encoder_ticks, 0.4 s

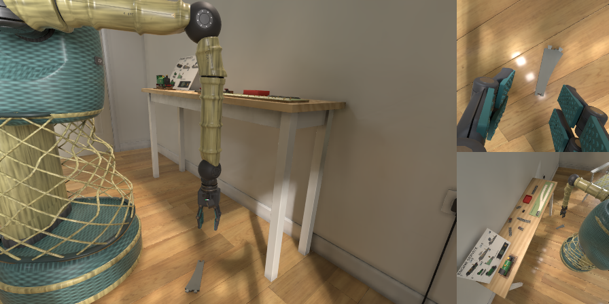R joints 93 -7 0 95 -27 1 137, 613 -163 320, -1 0 -100, -97 22 1, 52. Torso joints 490. Base. Camera 599 -931 855, 10 95 -29, 99 -10 4
3112,1972,2046,3125,1739,2058,3603,52,490,0,0,2048

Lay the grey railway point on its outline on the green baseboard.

2966,1925,2026,2966,1783,2045,3583,52,489,0,0,2048
